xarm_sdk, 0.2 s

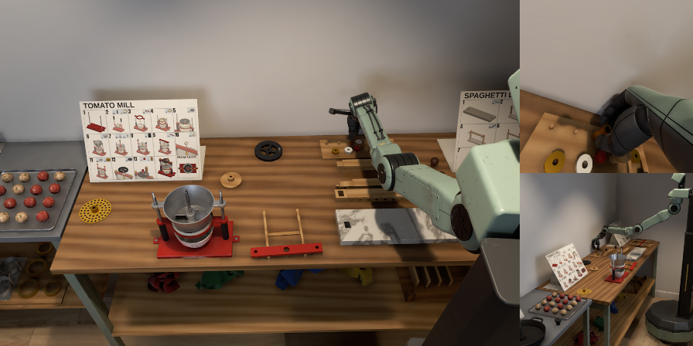R 874 123 863, 0 0 -100, 97 -25 0, 20, tips 20 36 149, 31 76 150, 8 74 150, -13 49 80. Base. Camera -423 375 1948, 70 7 -72, 8 -100 -2
arm.set_servo_cartesian([873.9, 123.5, 862.8, -180.0, 0.1, 75.7])
arm.set_gripper_position(145)
arm.move_thumb(19.9, 36.2, 148.9)
arm.move_index(30.6, 76.1, 149.9)
arm.move_middle(8.3, 73.8, 150.2)
arm.move_ring(-13.2, 48.6, 80.0)
base.move(0.0, 0.0, 0.0)

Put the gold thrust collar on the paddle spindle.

arm.set_servo_cartesian([873.9, 123.5, 862.9, -180.0, 0.1, 75.7])
arm.set_gripper_position(79)
arm.move_thumb(19.9, 41.2, 148.9)
arm.move_index(30.6, 71.1, 149.9)
arm.move_middle(8.2, 67.8, 150.2)
arm.move_ring(-13.2, 48.6, 80.4)
